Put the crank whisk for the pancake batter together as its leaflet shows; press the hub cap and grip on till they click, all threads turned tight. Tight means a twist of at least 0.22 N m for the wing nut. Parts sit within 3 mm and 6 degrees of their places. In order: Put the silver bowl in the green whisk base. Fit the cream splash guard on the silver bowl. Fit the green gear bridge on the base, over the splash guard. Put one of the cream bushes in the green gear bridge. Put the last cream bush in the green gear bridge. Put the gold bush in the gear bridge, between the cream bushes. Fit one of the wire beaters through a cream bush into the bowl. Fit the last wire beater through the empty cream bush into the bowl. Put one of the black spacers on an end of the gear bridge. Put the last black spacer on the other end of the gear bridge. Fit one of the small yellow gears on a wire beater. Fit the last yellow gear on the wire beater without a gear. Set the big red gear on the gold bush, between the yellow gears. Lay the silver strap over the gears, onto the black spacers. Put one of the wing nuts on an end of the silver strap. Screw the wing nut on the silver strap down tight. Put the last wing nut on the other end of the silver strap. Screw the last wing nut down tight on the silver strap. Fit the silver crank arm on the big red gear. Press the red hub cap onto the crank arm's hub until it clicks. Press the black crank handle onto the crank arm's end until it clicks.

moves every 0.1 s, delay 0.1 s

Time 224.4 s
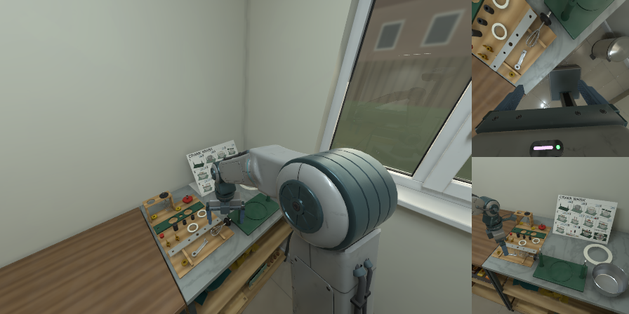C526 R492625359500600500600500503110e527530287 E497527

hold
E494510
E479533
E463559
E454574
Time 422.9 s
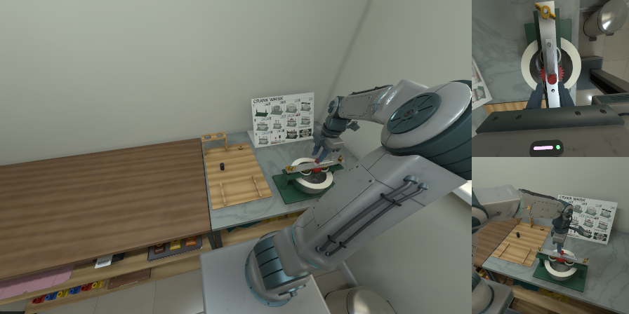C545 R589623368500600500521500402030e564529291 E486546

R440507514500501500500e484497512
R440509514500502500500e487499515
R440511515e490501518
R440512515e492504521
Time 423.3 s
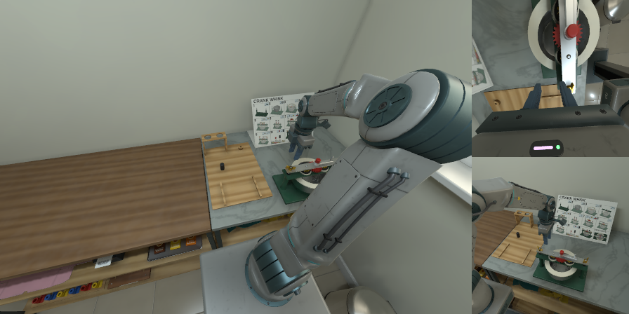C545 R562624375500600500519500402037e558527296 E486546

R440514514500501501500e492505524
R440514514e492507527
R441515514500501500500e491509530
R441516514500502500500e489511532
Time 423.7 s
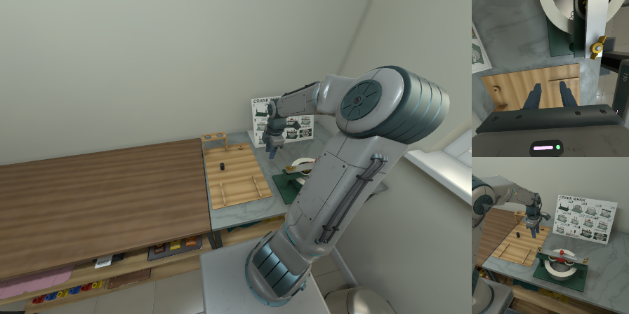C545 R538630381500600499518499402037e554529306 E486546

R441518514e486513534
R442519514e483515535
R442520514501501500500e481517536
R443522514
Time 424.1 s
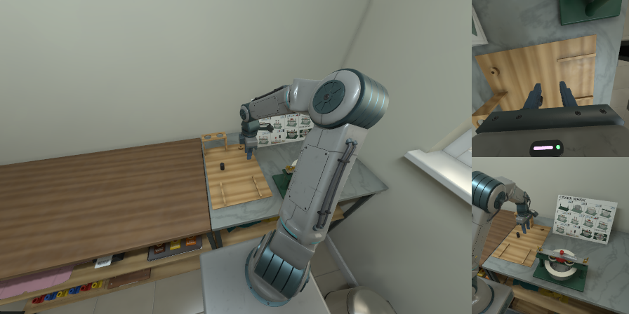C545 R516636386500600499516499401037e549535320 E486546

R444525513500501501500
R449529512500501501500
R456531510501501500500
R472528506501501500500e483519523
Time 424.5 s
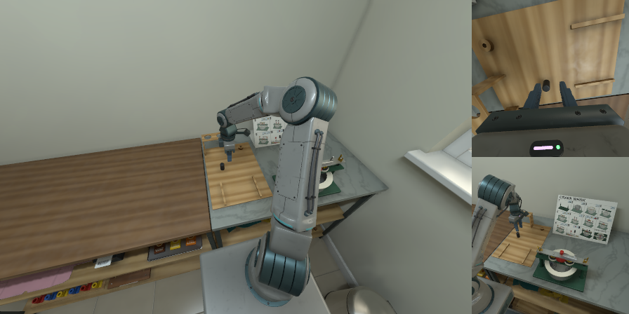C545 R493646392500600499515499401037e538544335 E486546

R487523503
R498513501
R500505500
hold
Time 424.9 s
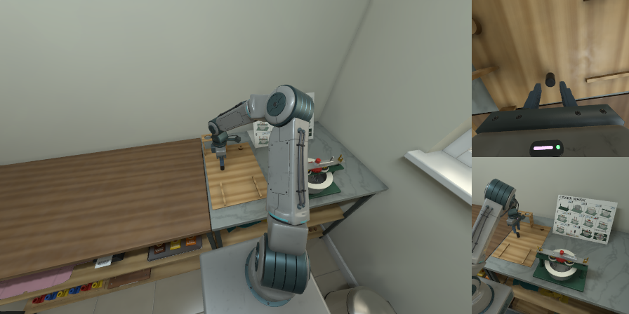C545 R483657395501600499513499401037e533550343 E486546

hold
hold
hold
R500507500
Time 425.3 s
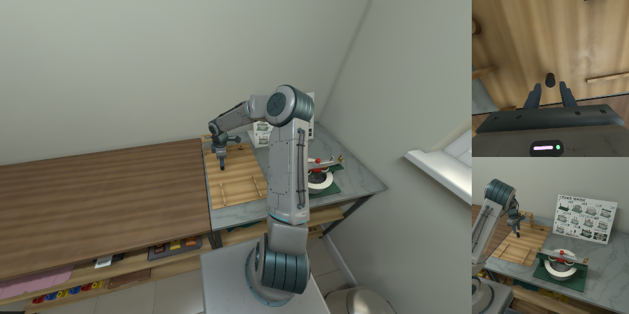C545 R483658395500600500514500401037e533550343 E486546

R500514500
R500518500
R500516500
R501514500
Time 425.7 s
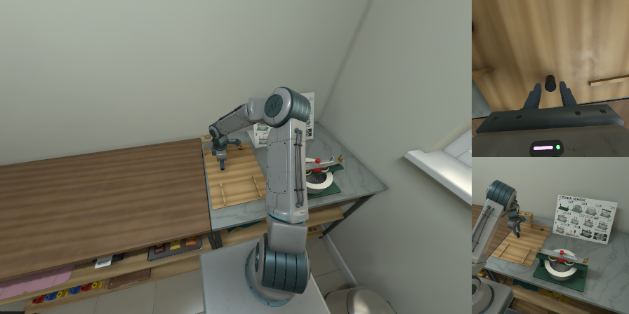C545 R483663395500600500514500401037e532552344 E486546

R501512500
R500507500
R499502500500500500478
hold
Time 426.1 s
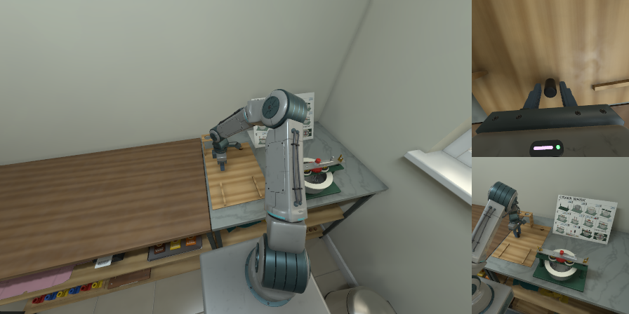C545 R483667395500600500514500401036e532554346 E486546

R500500500
hold
R500498500
R500489500
R503478499e508491491
R516471497
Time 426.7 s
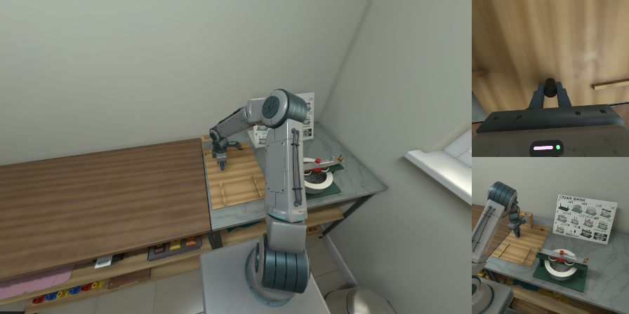C545 R483666395500600499514499401023e532553346 E486546

R532469495
R545469493500499500500
R551470491
R554471490499499500500e531480467
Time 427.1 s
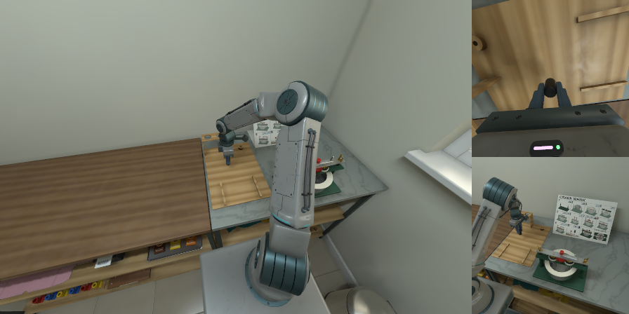C545 R491655393500600500514500401023e540545337 E486546

R554473490499499501500e529482467
R555474490e525483467
R555475490499499500500e520485466
R556476490e517487467
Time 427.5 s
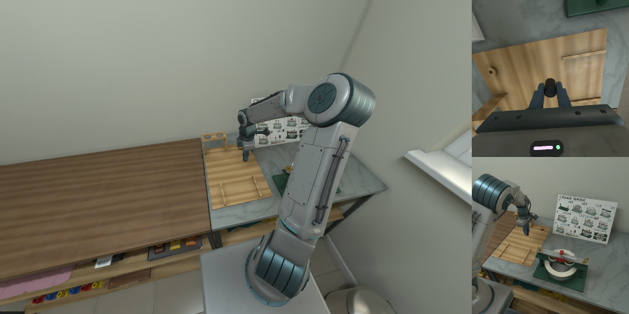C545 R516642388499600500515500401023e551537322 E486546

R556476490500499500500e514489468
R556476491500499500500e513490470
R557477490e511492473
R557478491499499500500e510494476
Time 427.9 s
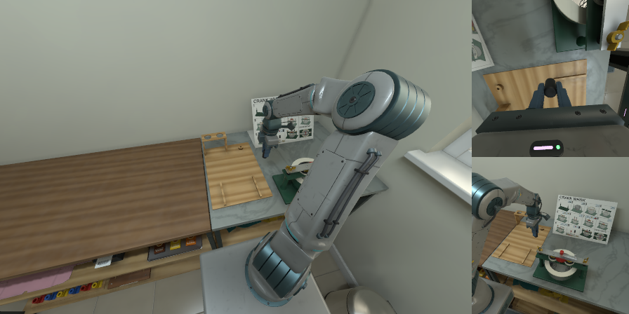C545 R537633385499600500517500401023e557532308 E486546

R557479490e509496478
R557480490500499500500e510498481
R557480490500499500500e511499483
R558481490500499500500e513501486
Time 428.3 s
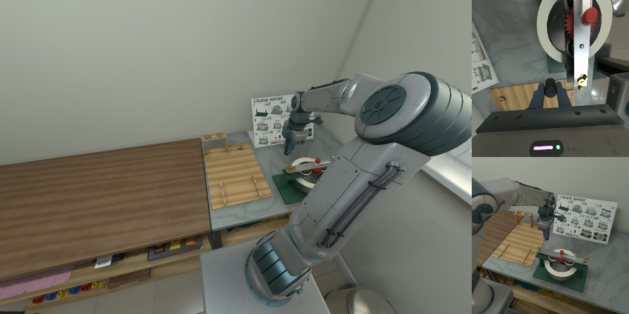C545 R563622380498600499518499402023e562530299 E486546

R558482490e515504489
R558484490500499500500e517506491
R558487490e520508494
R557493490499499500500e522510496
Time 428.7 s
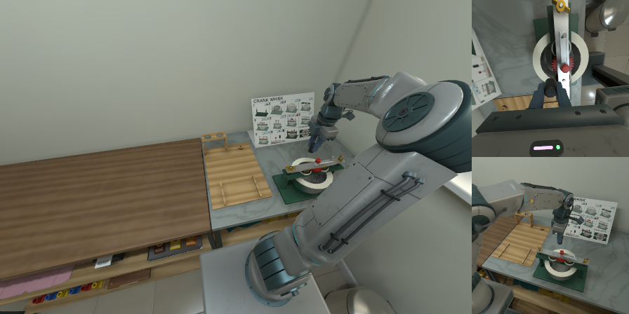C545 R587615375497600499519500402023e568531294 E486546

R553499490e522512498
R535508494e517510499
R517515497
R504512500
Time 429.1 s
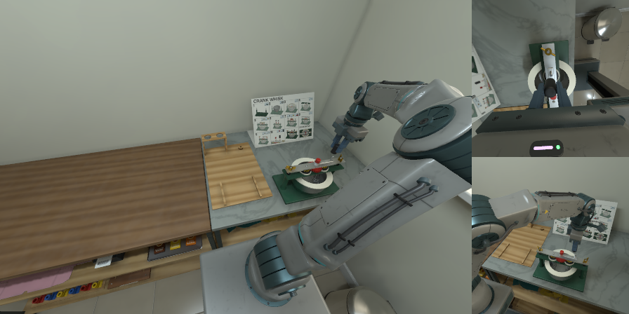C545 R607614371497600498520499402023e576535293 E486546

hold
hold
hold
hold
R500502500501499500500
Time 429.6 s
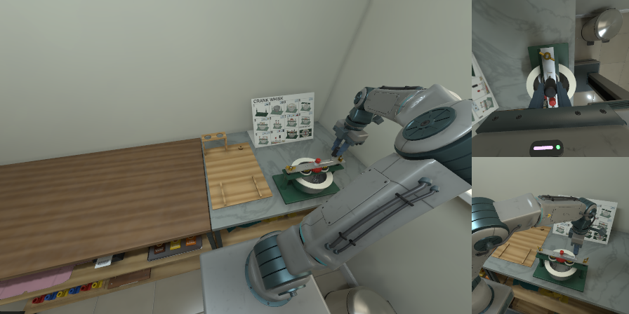C545 R609617371497600498520499402023e578536293 E486546

R500504500
R500506500
R499506500
R499506500
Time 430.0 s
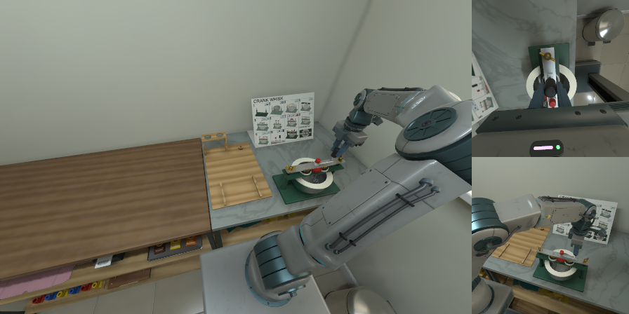C545 R609618371497600499521500402023e578536293 E486546

R500505500
R499507500
R500507500
R500506499
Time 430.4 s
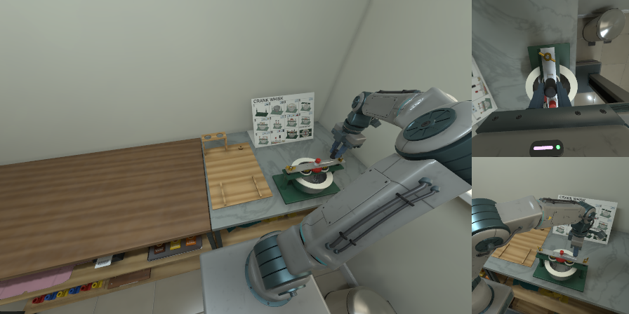C545 R609621371497600499521500402023e578537293 E486546

R500506499
R500506500
R500506501
R500505501
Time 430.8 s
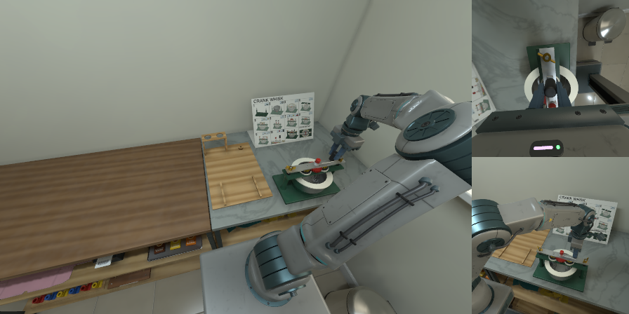C545 R609624371497600499521500402023e579537294 E486546

R500505500
R500505500
R500506500
R500508500
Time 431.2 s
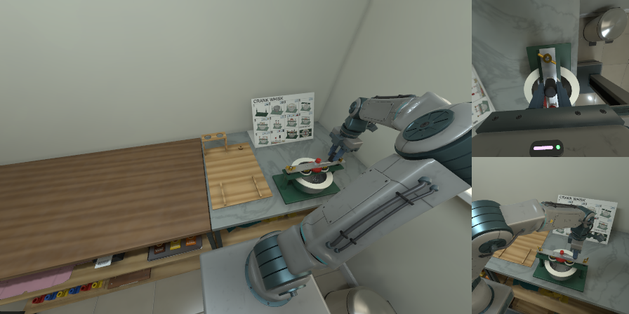C545 R609626371497600499521500402023e580538294 E486546

R500510500
hold
hold
hold
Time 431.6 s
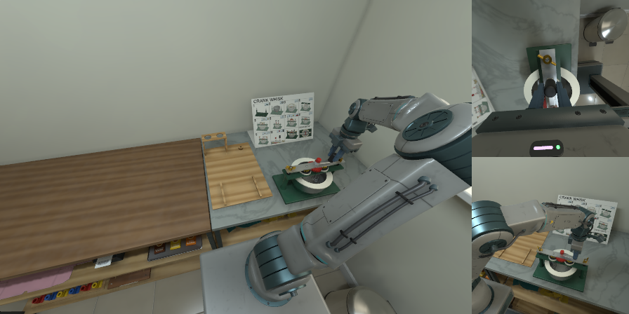C545 R609627371498600500521500402023e580538295 E486546

R498500499499501500500
R498494499
R497493499499501501500e501500499
hold
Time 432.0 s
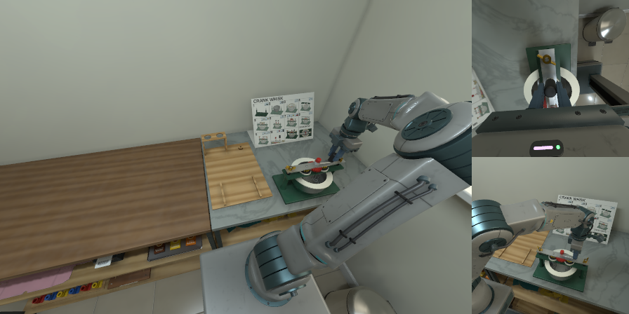C545 R609626371498600499520499402023e579538294 E486546

R500499500
hold
hold
hold
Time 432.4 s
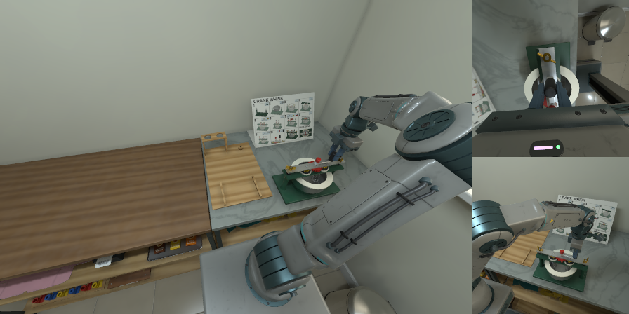C545 R608625371497600499520499402023e580538294 E486546

hold
R500498500
hold
hold
hold
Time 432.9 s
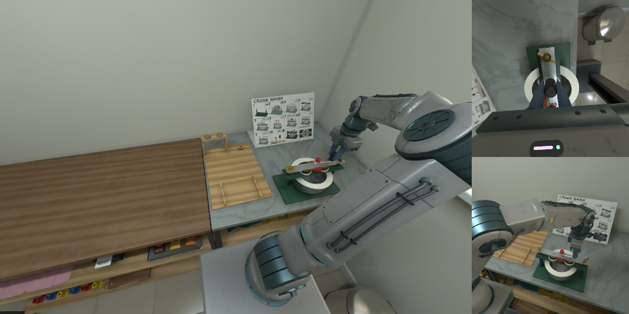C545 R609625371497600499520499402023e580538294 E486546

R500501500
R500502501
R500503501
R500502501
hold
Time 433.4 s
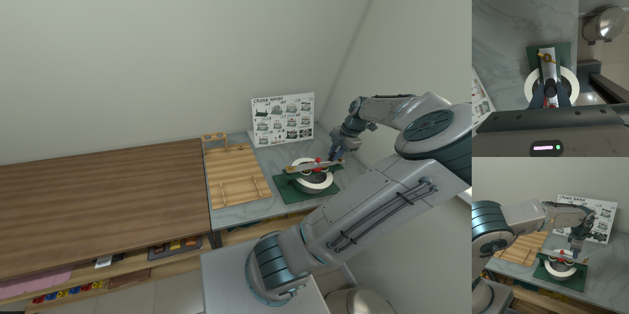C545 R609625371497600498520499402023e580538294 E486546

R499500500500500500511
hold
hold
hold
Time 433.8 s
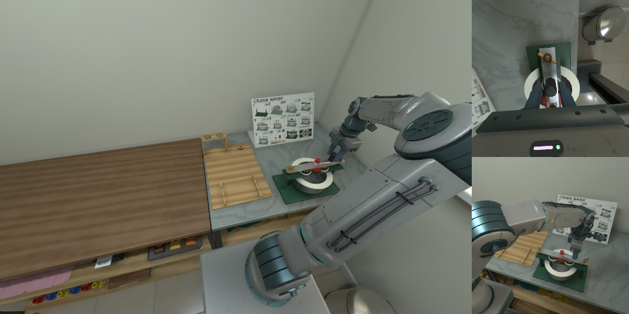C545 R608626371497600498520499402034e580538294 E486546

R500499500
R501490500
R501480500
R500472500
R500469500500500499500
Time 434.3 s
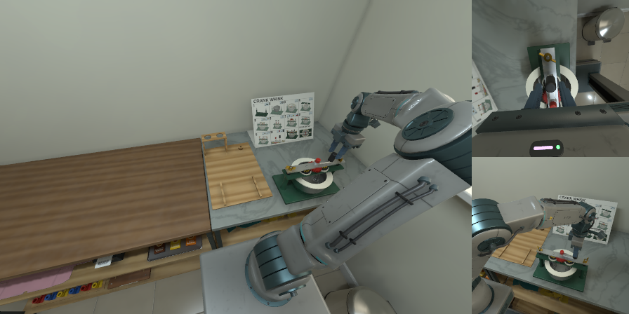C545 R609620371497600499520499402034e579537294 E486546

R501463500e490493495
R500459500500500499500e491493495
R500467499500500499500e492495496
R500479500
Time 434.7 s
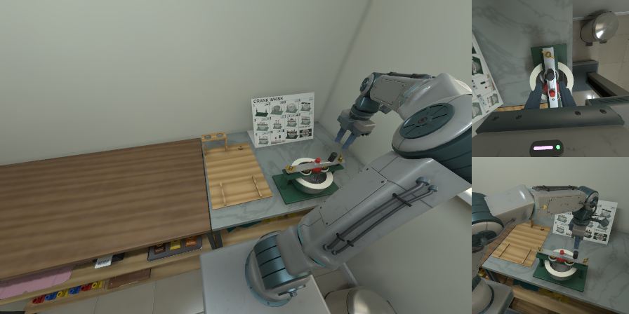C545 R609607371499600499520499402034e575534292 E486546

R500491500
hold
hold
hold
hold
